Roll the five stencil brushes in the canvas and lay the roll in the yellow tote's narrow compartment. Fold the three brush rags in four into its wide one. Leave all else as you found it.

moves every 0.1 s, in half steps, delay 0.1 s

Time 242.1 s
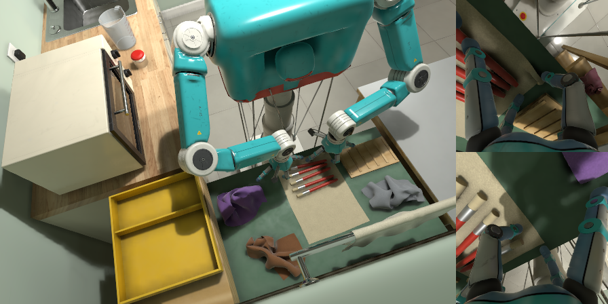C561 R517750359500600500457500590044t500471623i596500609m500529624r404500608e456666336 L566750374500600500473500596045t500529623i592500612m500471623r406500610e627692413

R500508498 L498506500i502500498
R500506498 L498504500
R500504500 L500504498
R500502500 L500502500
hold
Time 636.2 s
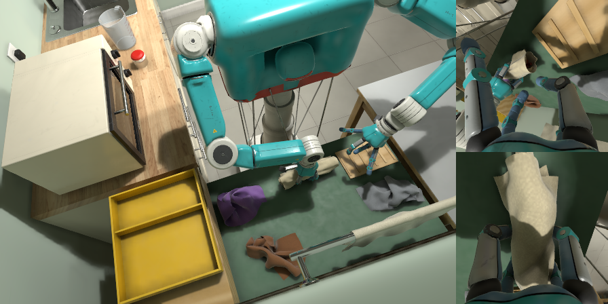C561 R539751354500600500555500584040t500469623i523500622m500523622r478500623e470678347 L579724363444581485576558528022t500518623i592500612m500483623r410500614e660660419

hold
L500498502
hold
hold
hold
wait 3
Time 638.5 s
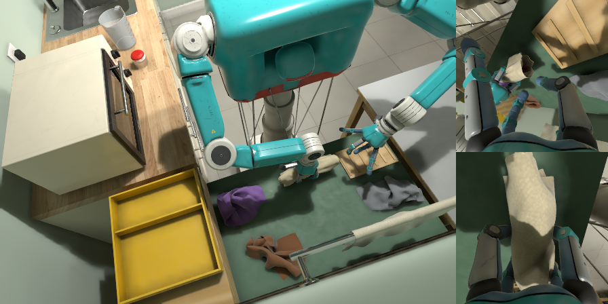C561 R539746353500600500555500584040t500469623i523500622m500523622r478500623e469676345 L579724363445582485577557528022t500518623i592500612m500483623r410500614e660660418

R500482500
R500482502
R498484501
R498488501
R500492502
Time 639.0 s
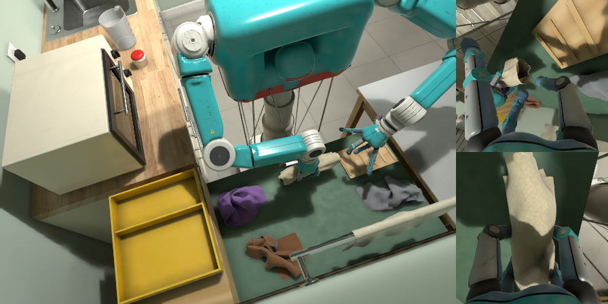C561 R539742353500600500555500584040t500469623i523500622m500523622r478500623e468675344 L579724363445582485577557528022t500518623i592500612m500483623r410500614e660660418

hold
hold
hold
hold
hold
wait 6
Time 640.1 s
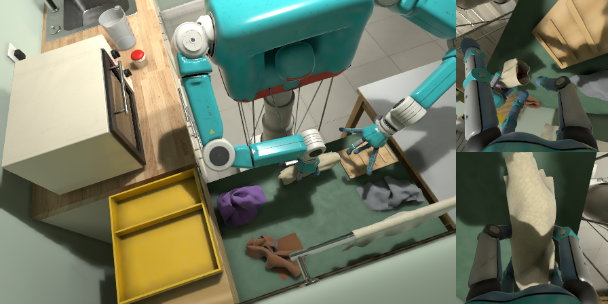C561 R539742353500600500555500584040t500469623i523500622m500523622r478500623e468675344 L579724363445582485577557528022t500518623i592500612m500483623r410500614e660660418

hold
hold
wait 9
R500492500 L500492500
R500480500e500482498 L500482502e500486500
R500468500e500466498 L500468502e498472501
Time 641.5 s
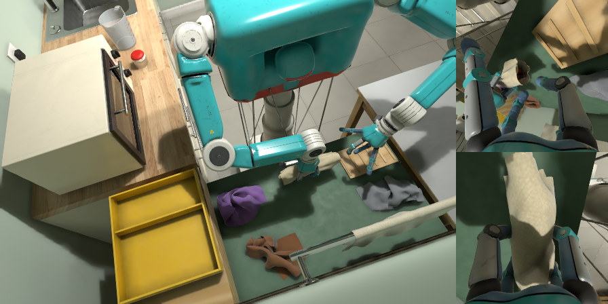C561 R539740353500600500555500584040t500469623i523500622m500523622r478500623e468673343 L579722363445582485577557528022t500518623i592500612m500483623r410500614e660658418

R500456502e500458500 L500458502e499464504
R500448502e498458500 L500450502e499460504
R500446502e499456498 L498446501e500458502
R500452502e500458500 L498452500e500462502
R500458500e500460502 L500458500e500464502
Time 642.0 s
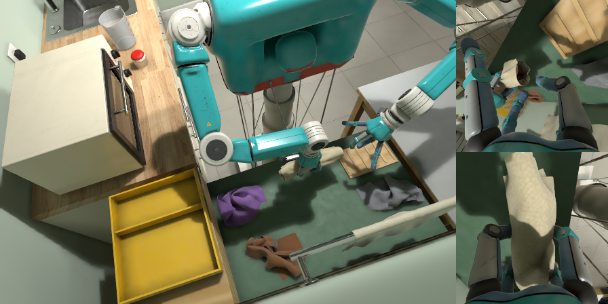C561 R539728353500600500555500584040t500469623i523500622m500523622r478500623e468661343 L579711363445582485577557528022t500518623i592500612m500483623r410500614e660647419

R500458500e500462502 L500460502e499464504
R500456502e500460500 L500456502e500462502
R500456502e500460500 L500458502e500462502
R500458502e500460500 L500458502e500464502
R500460502e500462502 L500460502e499466504
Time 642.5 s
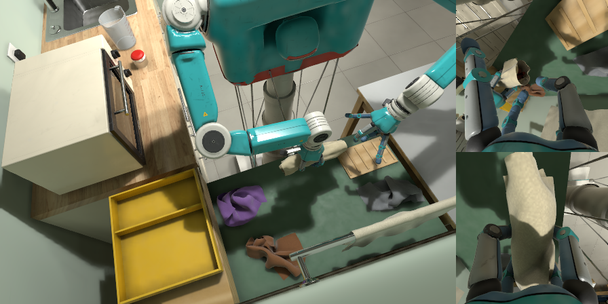C561 R539717353500600500555500584040t500469623i523500622m500523622r478500623e468650343 L579700363445582485577557528022t500518623i592500612m500483623r410500614e660637419

R500460502e500462502 L500460502e499464504
R500462500e500462502 L500462500e497464503
R500470500e501464504 L500470500e495470503
R500482502e499480504 L500482502e497484503
hold
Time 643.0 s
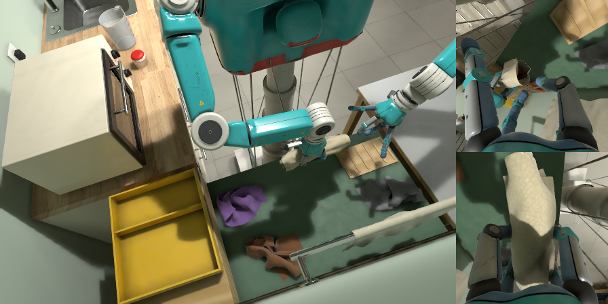C561 R539708353500600500555500584040t500469623i523500622m500523622r478500623e468641344 L579690363445582485577557528022t500518623i592500612m500483623r410500614e659629420

hold
hold
hold
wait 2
E499500
E485494
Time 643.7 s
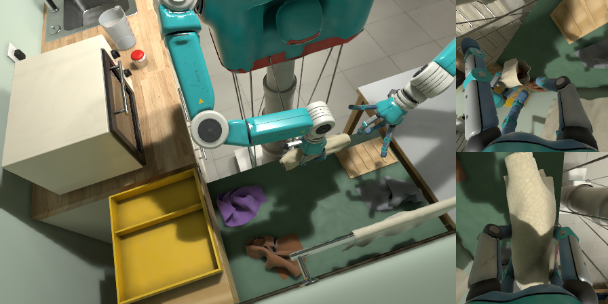C561 R539708353500600500555500584040t500469623i523500622m500523622r478500623e468641344 L579690363445582485577557528022t500518623i592500612m500483623r410500614e659629420

E459483
E425469
E394456
E374447
E366444
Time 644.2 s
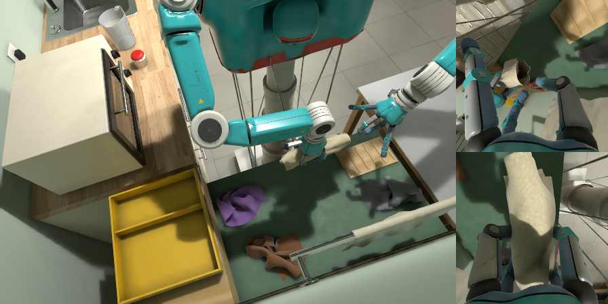C561 R539708353500600500555500584040t500469623i523500622m500523622r478500623e468641344 L579690363445582485577557528022t500518623i592500612m500483623r410500614e659629420

E374447
E395456
E429470
hold
hold
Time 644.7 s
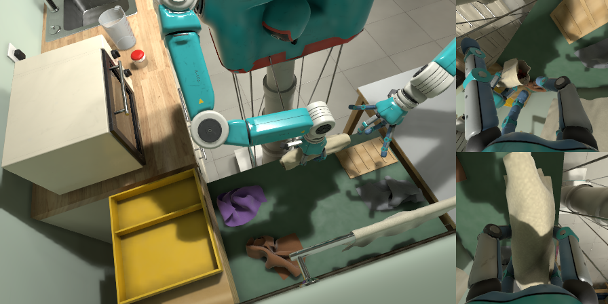C561 R539708353500600500555500584040t500469623i523500622m500523622r478500623e468641344 L579690363445582485577557528022t500518623i592500612m500483623r410500614e659629420

hold
hold
hold
hold
hold
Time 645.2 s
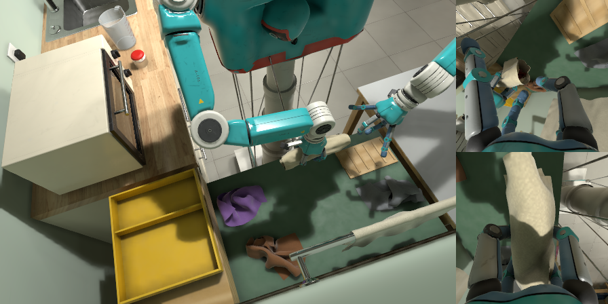C561 R539708353500600500555500584040t500469623i523500622m500523622r478500623e468641344 L579690363445582485577557528022t500518623i592500612m500483623r410500614e659629420

hold
hold
hold
hold
hold
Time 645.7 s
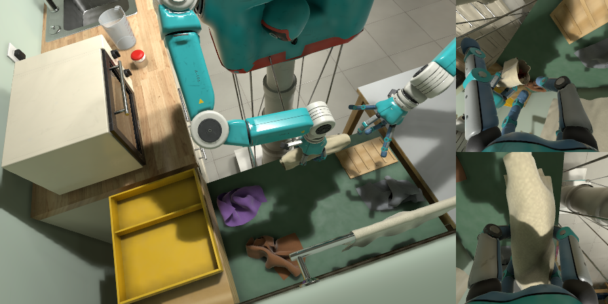C561 R539708353500600500555500584040t500469623i523500622m500523622r478500623e468641344 L579690363445582485577557528022t500518623i592500612m500483623r410500614e659629420

hold
hold
hold
hold
hold
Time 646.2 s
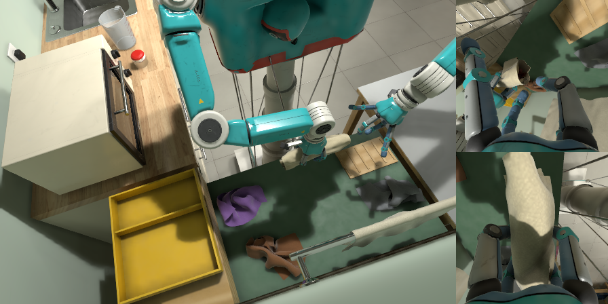C561 R539708353500600500555500584040t500469623i523500622m500523622r478500623e468641344 L579690363445582485577557528022t500518623i592500612m500483623r410500614e659629420

hold
hold
hold
hold
hold
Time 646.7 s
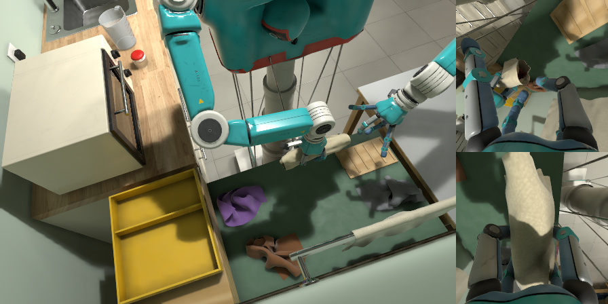C561 R539708353500600500555500584040t500469623i523500622m500523622r478500623e468641344 L579690363445582485577557528022t500518623i592500612m500483623r410500614e659629420

hold
hold
hold
hold
hold
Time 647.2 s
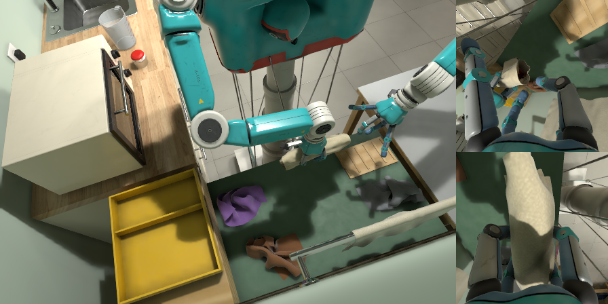C561 R539708353500600500555500584040t500469623i523500622m500523622r477500623e468641344 L579690363445582485577557528022t500518623i592500612m500483623r410500614e659629420

hold
hold
R485488497
R468480493
R460476490
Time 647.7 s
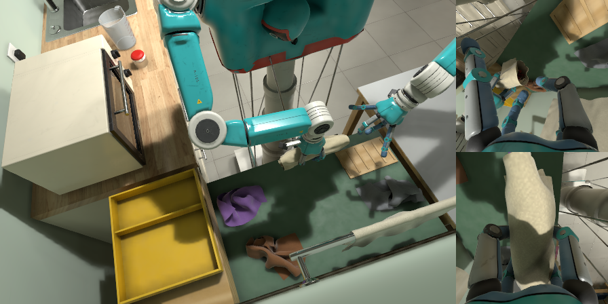C561 R535706353500600500555500584040t500469623i523500622m500523622r477500623e465640342 L579690363445582485577557528022t500518623i592500612m500483623r410500614e659629420

R458476491
R457478492
R455478491
R451478489
R447478487
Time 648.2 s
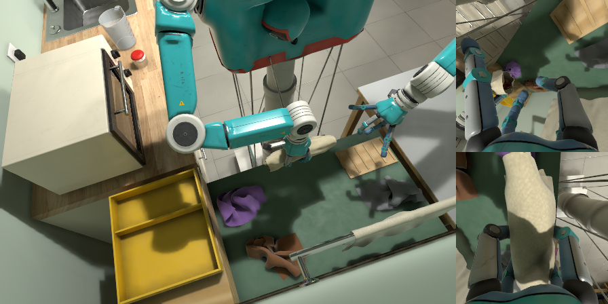C561 R523701349500600500555500584040t500469623i523500622m500523622r477500623e452637339 L579690363445582485577557528022t500518623i592500612m500483623r410500614e659629420

R444478487
R443480485
R437480485500498500500
R435480485
R430480483500498500500
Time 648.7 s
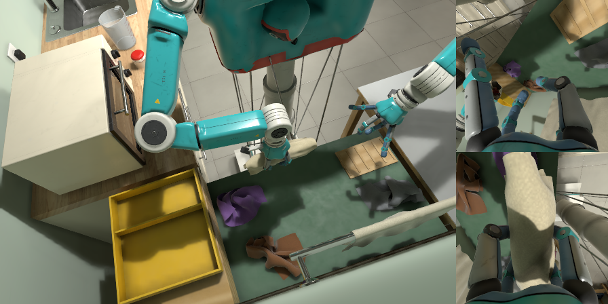C561 R506695345500600500554500584040t500469623i523500622m500523622r477500623e435631339 L579690363445582485577557528022t500518623i592500612m500483623r410500614e659629420

R428480483
R426482481500498500500
R426484481500496500500
R425488483
R425490483
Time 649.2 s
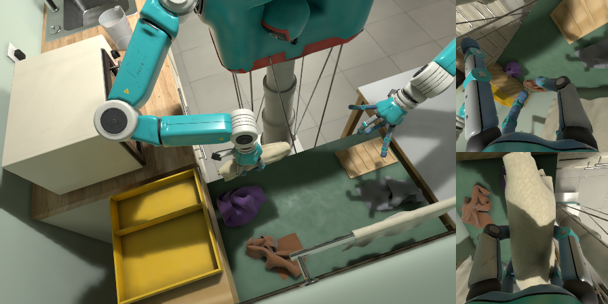C561 R486692340500600500552500585040t500469623i523500622m500523622r477500623e416620343 L579690363445582485577557528022t500518623i592500612m500483623r410500614e659629420

R425492480500498500500
R426494481
R429496484
R433498483500498500500
R435496482
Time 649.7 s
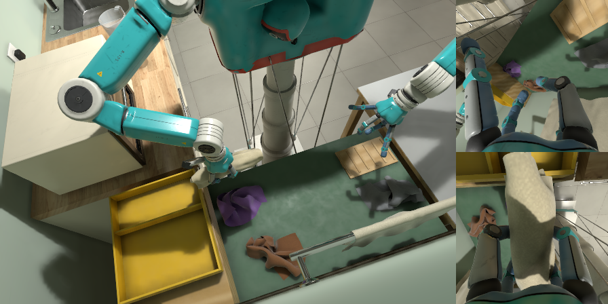C561 R466691335500600500551500586040t500469623i523500622m500523622r477500623e401610351 L579690363445582485577557528022t500518623i592500612m500483623r410500614e659629420

R436496484
R440496485500498500500
R443496485
R447498487
R450498487
